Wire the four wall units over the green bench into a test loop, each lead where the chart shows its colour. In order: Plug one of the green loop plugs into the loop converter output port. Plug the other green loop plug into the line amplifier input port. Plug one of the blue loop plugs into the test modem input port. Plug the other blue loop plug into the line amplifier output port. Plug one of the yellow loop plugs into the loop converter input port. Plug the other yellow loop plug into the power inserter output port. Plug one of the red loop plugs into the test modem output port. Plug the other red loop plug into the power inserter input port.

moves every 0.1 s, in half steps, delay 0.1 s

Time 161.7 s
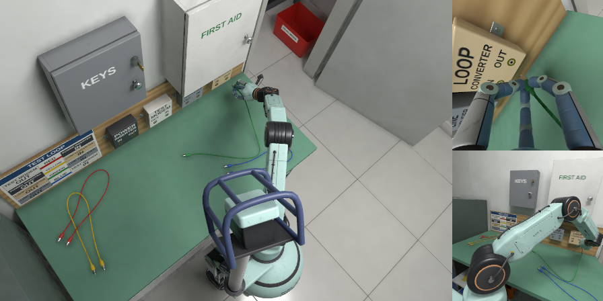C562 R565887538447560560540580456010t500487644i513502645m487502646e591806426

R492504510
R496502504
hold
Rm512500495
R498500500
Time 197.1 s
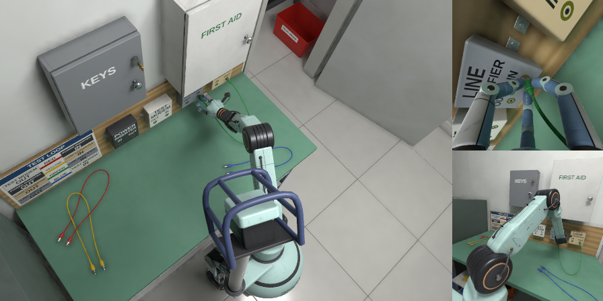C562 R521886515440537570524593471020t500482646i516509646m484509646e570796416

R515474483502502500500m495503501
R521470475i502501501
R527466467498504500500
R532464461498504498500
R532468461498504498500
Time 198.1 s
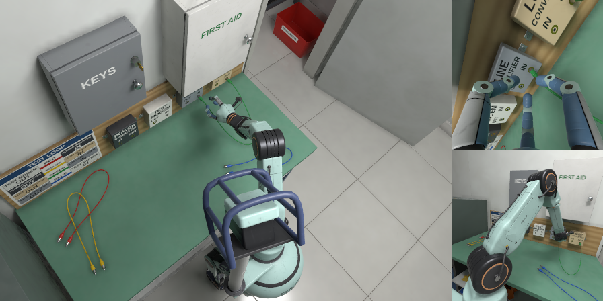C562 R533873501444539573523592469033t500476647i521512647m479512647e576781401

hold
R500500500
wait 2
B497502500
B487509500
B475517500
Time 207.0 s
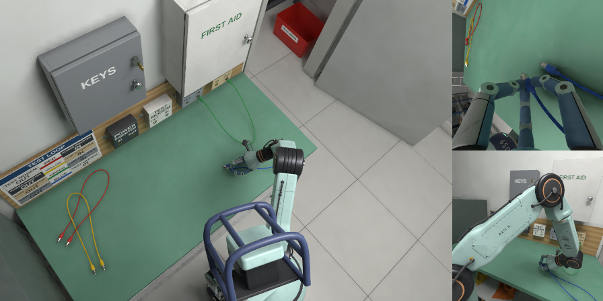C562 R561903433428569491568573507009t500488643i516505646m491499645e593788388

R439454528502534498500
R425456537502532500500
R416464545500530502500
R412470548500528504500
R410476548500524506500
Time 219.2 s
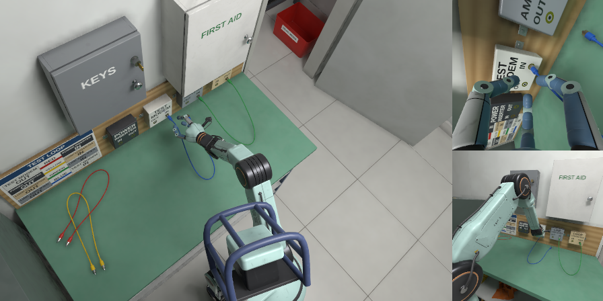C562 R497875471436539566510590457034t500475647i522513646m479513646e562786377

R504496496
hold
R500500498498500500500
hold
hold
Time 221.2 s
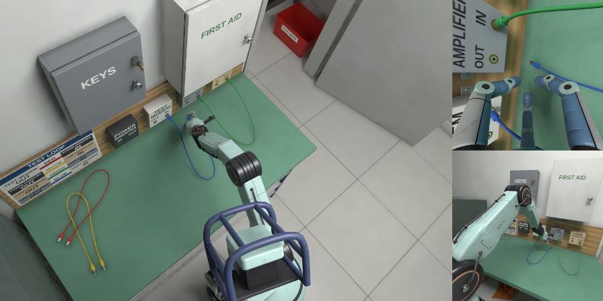C562 R510897488484567573511574434028t500478646i519511646m481511647e554798385

R499558516508508496500
R498538512506506498500
R498526506504502500500
R500512502
R500506500502500500500
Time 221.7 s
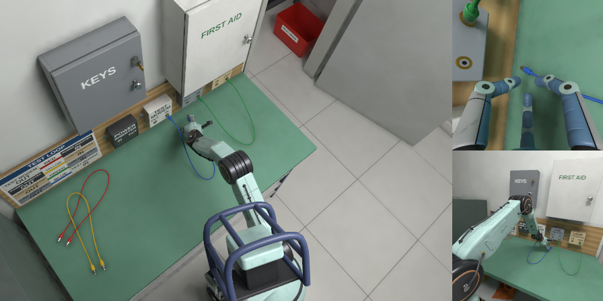C562 R510906491488563576509577437028t500478646i519511646m481511647e550806390

R500502500
R500502500
hold
hold
R499502516
R495506534500498500500
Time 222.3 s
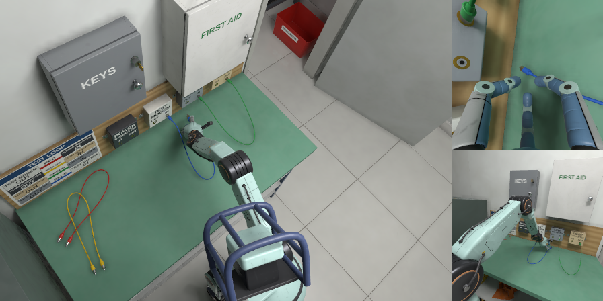C562 R510907491489563577509578438028t500478646i519511646m481511647e550807390

R494512546500496500500
R494516548500494500500
R494520542
R493524532500496500500
R495528520
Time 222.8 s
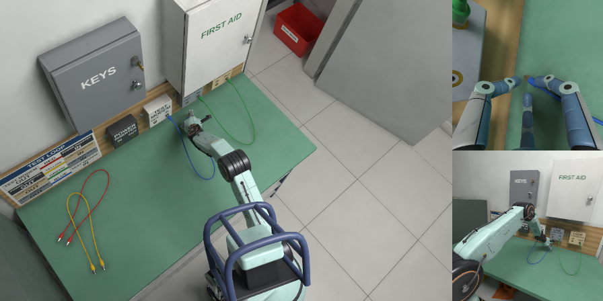C562 R508911502486563576511577438028t500478646i519511646m481511647e550817396

R496530510
R498530502
R500530500
R500536502m499504501
R500540504t500505500i497505502m503504502
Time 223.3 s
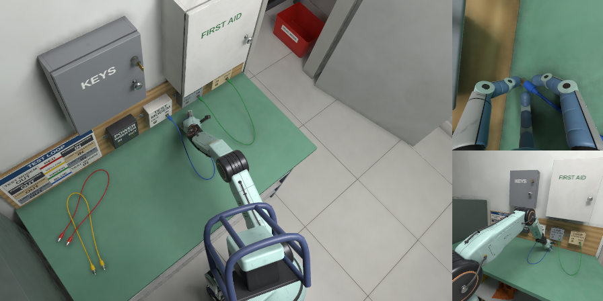C562 R508916504486563577512578438024t500478646i519503644m482504644e549822398

R500536504i497507503
Rt500505500i497509504m503509504
R498530504t500499499i496509503m504509503
Rt500499499i496509503m505509503
Ri495509503m505508503
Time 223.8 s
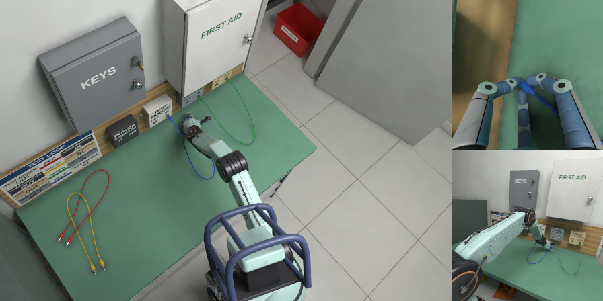C562 R508918504486562577512578439018t500479647i515497644m485497644e549823398

Rt500501500i499511503m501511503
Rt500505499i495509501m504509501
Rt500508497i491507498m508507498
Rt500510496i489506497m510506497
hold
R500516502
R500506502
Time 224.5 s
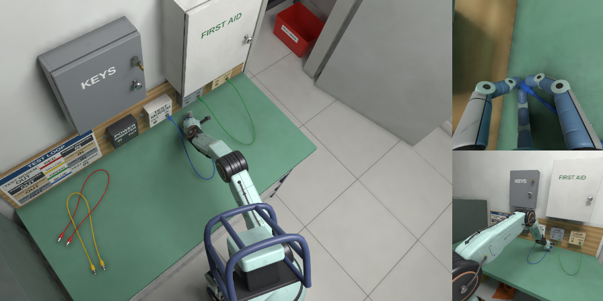C562 R508918504486562577512578439016t500480646i513496643m487497643e549823398

R500490502
R500474500
R500464500t500503499i490500496m511499496
R500466500t500501500i490499496m511499496
R500476500
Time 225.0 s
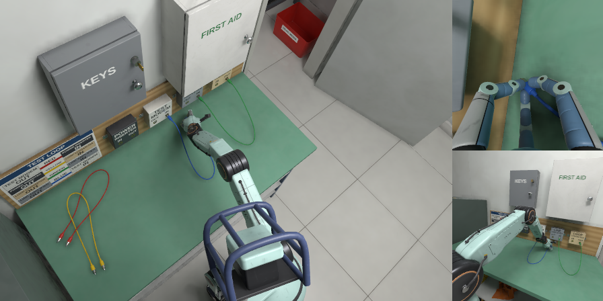C562 R508912504486563576512578438010t500487643i513502645m487502645e550818397

R500484500
hold
hold
hold
R502480498498496504500
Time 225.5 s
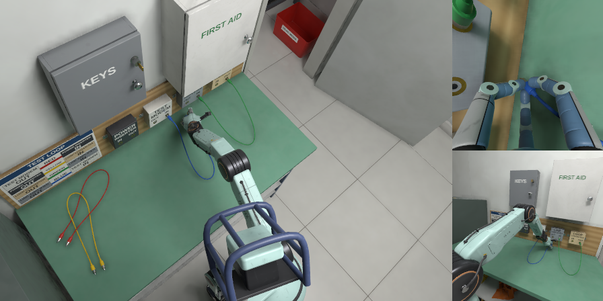C562 R508909504486563576512577438010t500487644i513503645m487502645e550817396

R506458494494490506500m511499495
R515442485492486508500
R523434479490480510500
R535434469489476514500
R538436460487474517500
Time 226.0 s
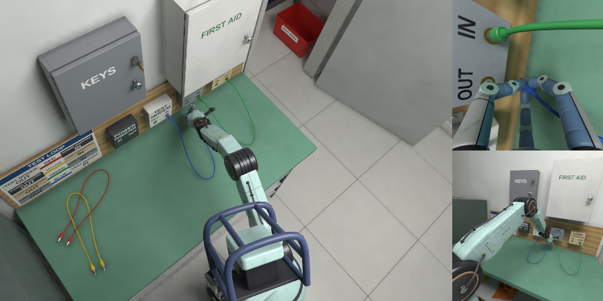C562 R511896501472566570514575435010t500487644i513503645m487502645e560802392

R531450471491474518500
R516468487497474520500
R498488506503478516500
R489496516505484514500
R489500516504490510500
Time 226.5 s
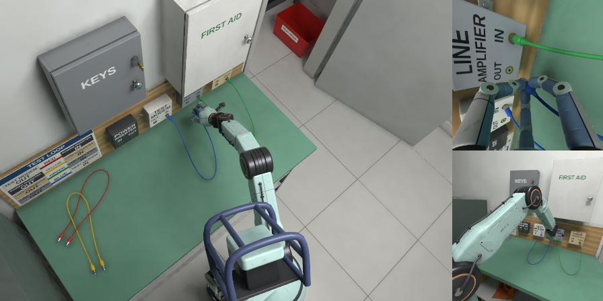C562 R515886497448562558517575436010t500487644i513503645m487502645e568798392

R492502512504494506500m512499495
R494502508
hold
hold
hold
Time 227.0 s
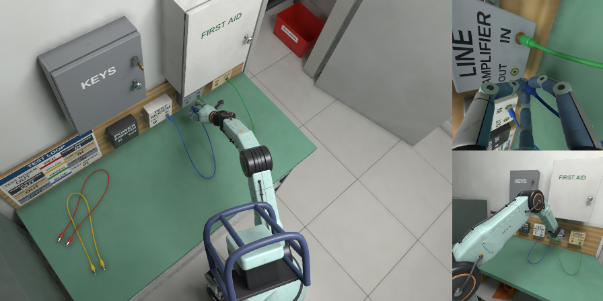C562 R513886499443559558517576438010t500487644i513503645m487503645e568800394

R494500508i489498495m513498494
R489500514
R485500517
R485500517
R489500514
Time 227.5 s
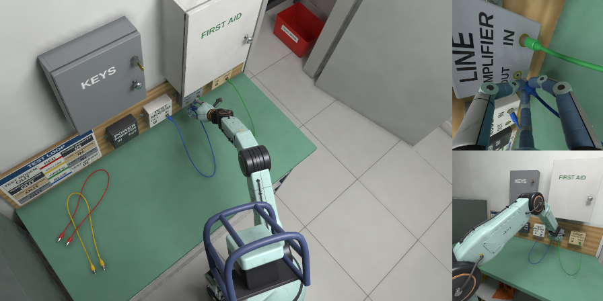C562 R510886502444559558517576438010t500487644i513503645m487502645e567803396

R490500510
R492498508
R492500506
R494502506
R494502506
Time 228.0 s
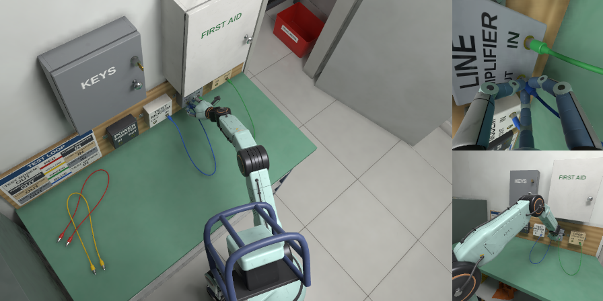C562 R508886504444559558517577438010t500487644i513503645m487503645e566805397

Rt500502499m511498495
hold
Rt500501499
Rm511497495
hold
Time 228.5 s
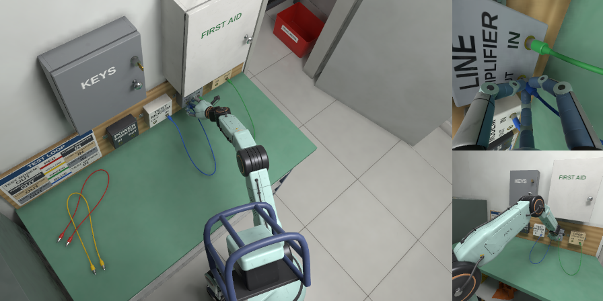C562 R508886504444559558517577438010t500488643i513503645m488504645e566805397

hold
R494502506
R492500508i488498495
R492500510i489498495
R490500510
hold
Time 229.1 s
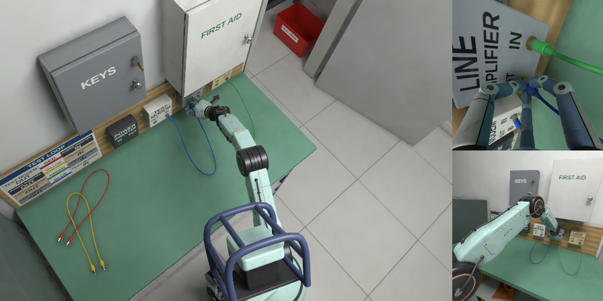C562 R507886506443559558517576438009t500488643i513503645m488504645e565807397

R494502506
hold
hold
Rt500497501i494500497m505499497
Rt500492503i502505501m497504501
Rt500489504i507508502m492507502
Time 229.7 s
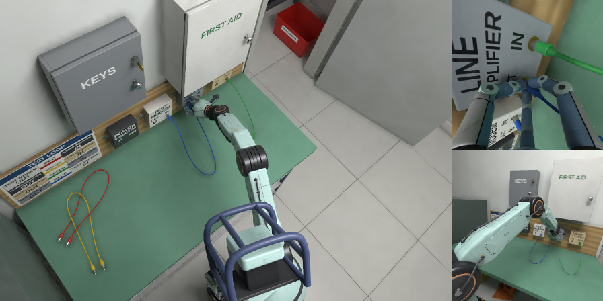C562 R507886506444559558517577438012t500486644i514504644m488505644e565807398

Rt500491503i507508502m491508502
R498504502t500491503i507508502m492507502
Rt500490504i503503501m496503501
Rt500489504m499500500
R498502502500500502500t500488504
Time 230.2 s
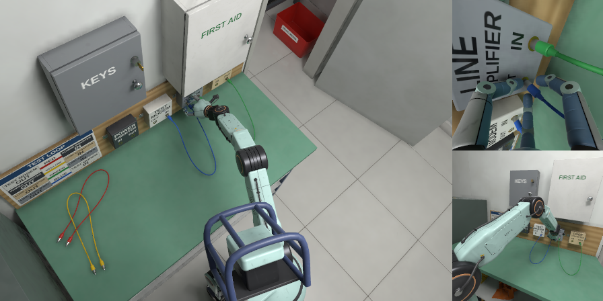C562 R507886506443559558517577438028t500483644i521512647m479513647e565807398

R502506498506496512500t500486505i499499500
R506510494515494521500t500485505
R510510492519496527500t500486504
R512508492519496529500t500489503
R510506496515498519500
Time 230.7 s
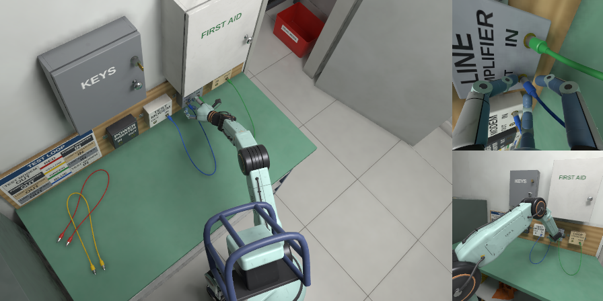C562 R508888504432540561504585448036t500469649i520511647m479512646e568809400

R506504500508500510500t500503499
R502500500t500508498
Rt500509498
hold
hold
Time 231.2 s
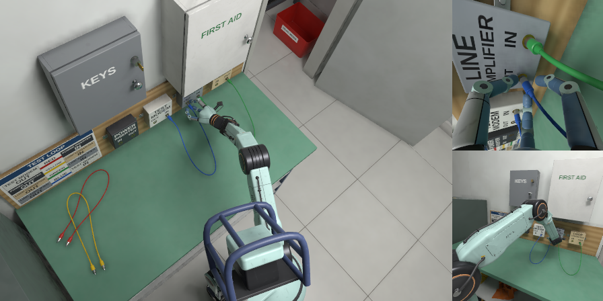C562 R509888504430535562500587451032t500475647i520511647m479512646e568810400

R502502494
R502502492t500506500i495498500m504498501
R502500494
R500500498t500506500i495497500m504498500
Rt500506500i495497500m505497500
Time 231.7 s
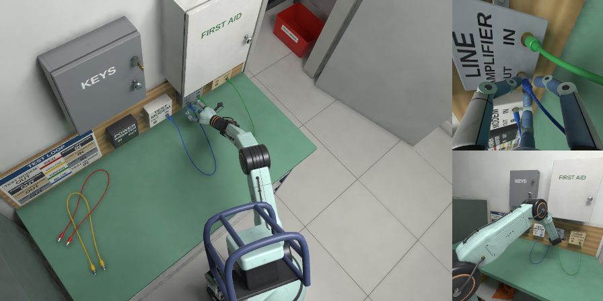C562 R509888502430535562500587451022t500482647i516510647m482510647e568809400

Rt500506500i495497500m505497500
Rt500502500i495497500m505497500
Rt500500499i497498499m505497499
Ri500499499m506497499
Rt500507497i494496497m505497497
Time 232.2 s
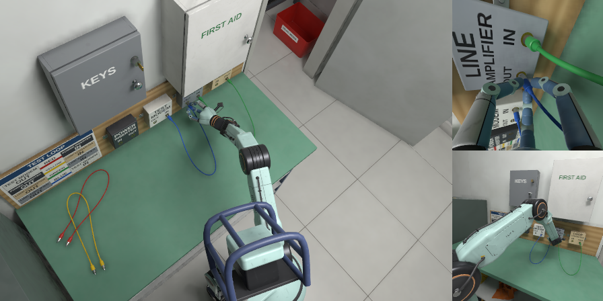C562 R509888502430535562500587451014t500484647i513507647m488507647e568809400

Rt500514494i485492492m512493492
Rt500516493i482490490m515492491
Rm515492491
Ri482490489m516491490
Rt500515493i480489488m518490489
Rt500517491i479488486m520489487
Rt500518491i478487485m521488486
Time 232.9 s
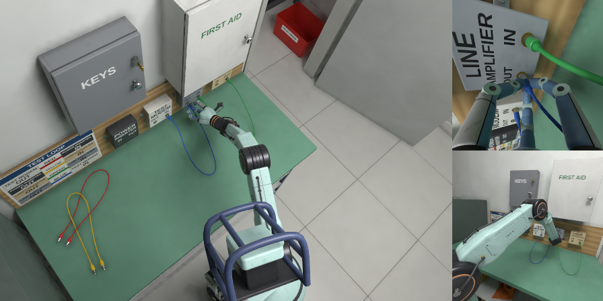C562 R509888503430535562500587451010t500486647i512507647m489506646e568809400

hold
Rt500521489i474486482m524487483
R498498502t500525484i469483475m529484476
R496496504t500526484i468482474m530483475
R494496506
R490498508t500524485
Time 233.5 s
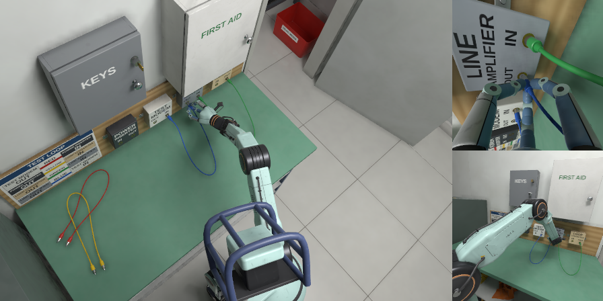C562 R509888503430535562500587451009t500489646i511507646m489507646e568809400

R486500511
R485502515
R485500517
R483500519
R483502517
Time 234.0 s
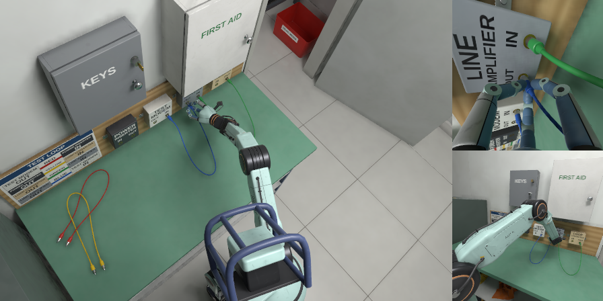C562 R508887504430535562500587451009t500490645i511508646m489507646e568810401

R486506509
R484506507
R484504507
hold
R488504508
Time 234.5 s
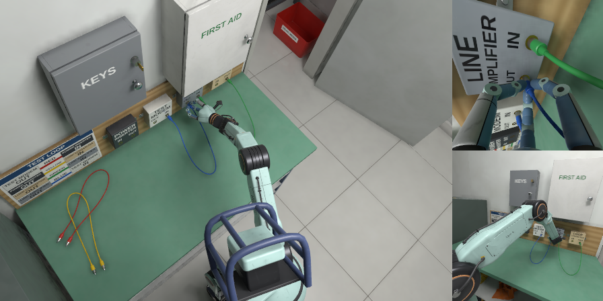C562 R508887504430535562500587451008t500490645i511508646m489507646e568810401

R492504504
R496502500
R498502498
R500502496
hold
hold
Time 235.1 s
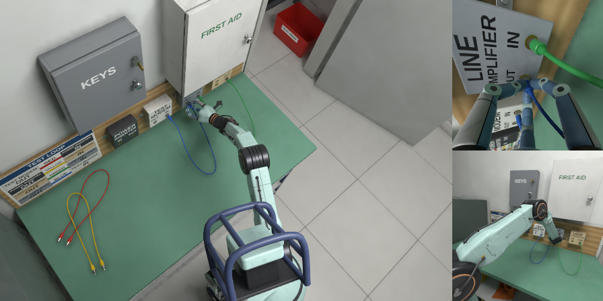C562 R508887504430535562500587451009t500489645i511507646m489506646e568810400

R498500500t500518489i475485482m524487483
R496500502t500506497i491495495m509495495
Rt500499500i501500500m499500500
R498498502t500497500i503501500m497501500
R502492500t500495500i504502500m496502500
R510484496500502500500t500488500i509505499m491505499
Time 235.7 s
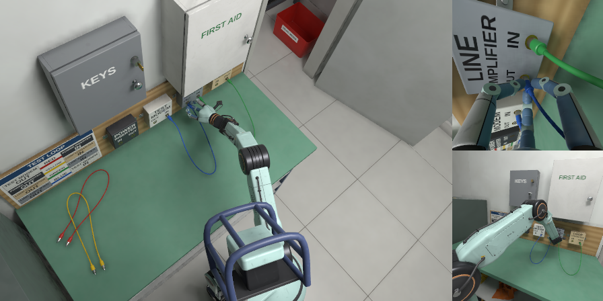C562 R508887504430535562500587451014t500487645i513509647m486508646e568809400

R517474485t500489501i510505499m492505500
R525468477498504500500t500493501i507503500m495503501
R529464469i502500501
R532464461496504498500i499499500
R530468461
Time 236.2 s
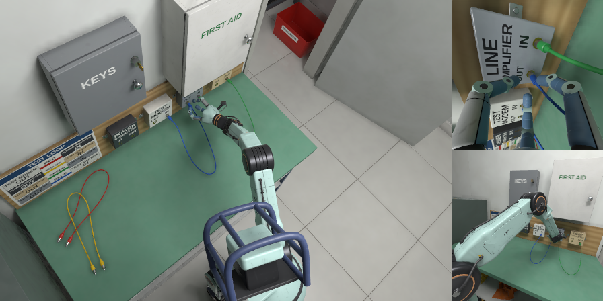C562 R514879498432536564499587450034t500476646i522513647m479512647e571798393

R525474463496502498500
R517482473496502498500
R511488482
R508494490
R504496494498500500500
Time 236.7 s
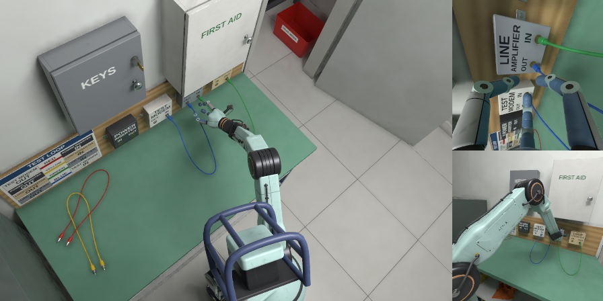C562 R520874491434538564499585448033t500476646i521512646m479512647e573791387

R502498498
hold
hold
hold
B501503500
B503508500
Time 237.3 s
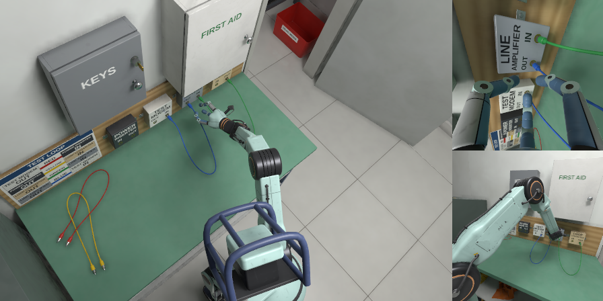C562 R520873490434539564499585447033t500476646i521512646m479512647e573790387

B505515500
B506520500
B507526500
B509529501
B510532501
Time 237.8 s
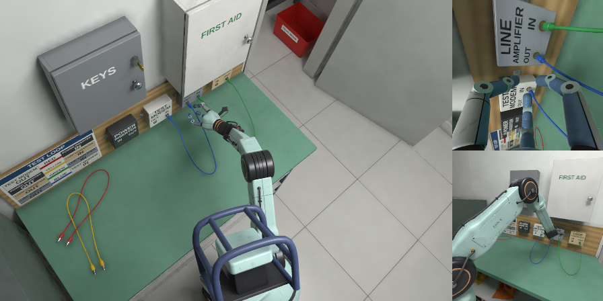C562 R510873486434539564498585447033t500476646i521512646m479512647e562790383

B511535500
B510536500
B510535500
B510533501
B510532501
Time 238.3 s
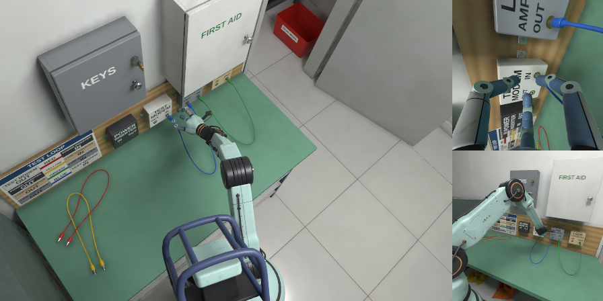C562 R491873479434539564499585447033t500476646i521512646m479512647e543790376

B509529500
B507524500
B506519500
B504514500
B502508500
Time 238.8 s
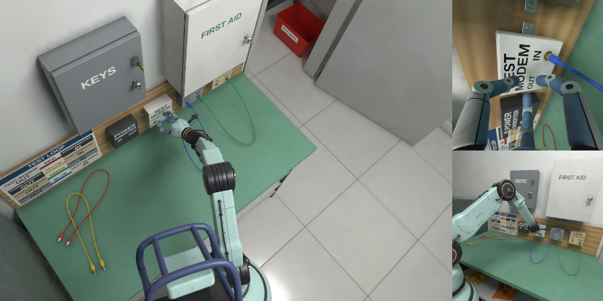C562 R478873474434539564499585447033t500476646i521512646m479512647e531790371

hold
hold
hold
hold
hold
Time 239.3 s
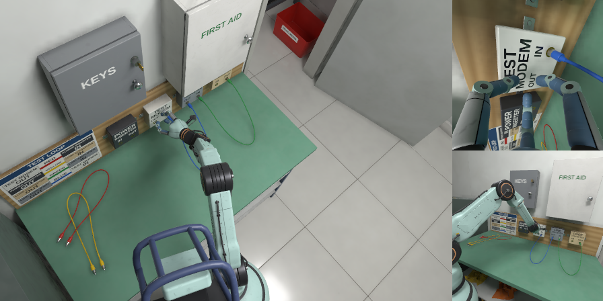C562 R477873474433539564499585447033t500476646i521512646m479512647e531790371

R500498498504494498500t500502500i498499500m503498499
R502496494508488496500t500508497i491495496m511494495
R500494488510482494500t500503499i496498499m506497498
R493494480512478492500t500499501i501500501m499501501
R489496468512472490500
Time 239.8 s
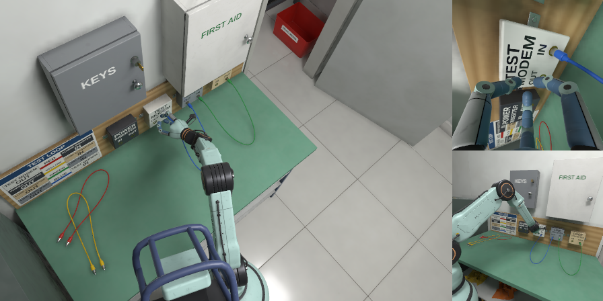C562 R476872472429538559507588453020t500481645i516509644m486508644e532790371

R484498457512466490500t500498501m495503502
R478500449512466490500
R474502441510464492500
R469504433508464492500
R467508427506462492500
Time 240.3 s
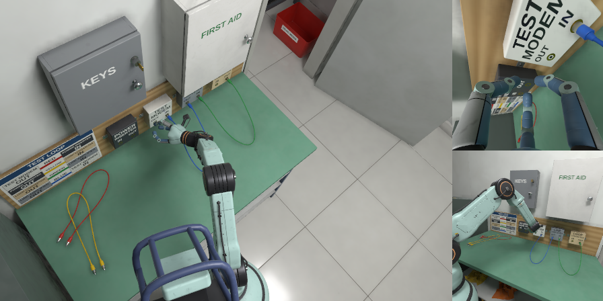C562 R470872457417540539528590468029t500478646i520511647m480511647e532788369

R465508425504462494500
R463510423504462494500
R461510423504462494500
R461512421504460496500
R461512419502460496500
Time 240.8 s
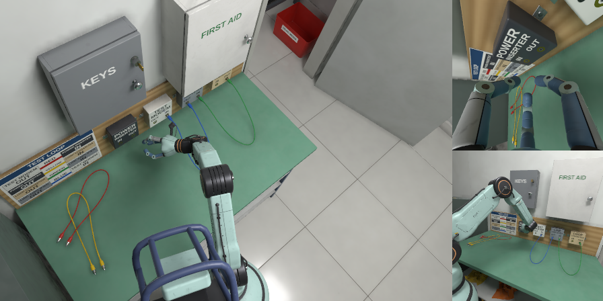C562 R461875436411544511542589485029t500478646i520511647m480511647e529788368

R461514419502462496500
R461514419502462498500
R461514421500460498500
R461514423502460498500
R461514425502460498500
